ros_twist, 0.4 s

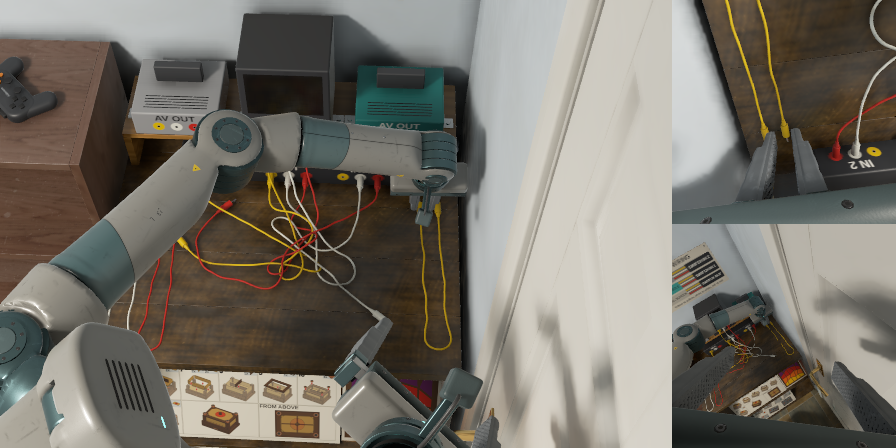R 304 -223 676, 66 30 -69, 5 -93 -36, 128. L 819 151 74, 25 21 -95, -64 77 0, 20. Base. Camera -41 -419 1527, 41 38 -83, 66 -75 -1

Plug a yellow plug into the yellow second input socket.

right_twist: {linear: {x: 0.001, y: 0.000, z: 0.000}, angular: {x: 0.00, y: 0.00, z: 0.00}}
right_gripper: {position: 0.128}
left_twist: {linear: {x: 0.040, y: 0.036, z: -0.108}, angular: {x: 0.00, y: 0.02, z: 0.03}}
left_gripper: {position: 0.020}
cmd_vel: {linear: {x: 0.000, y: 0.000}, angular: {z: 0.000}}
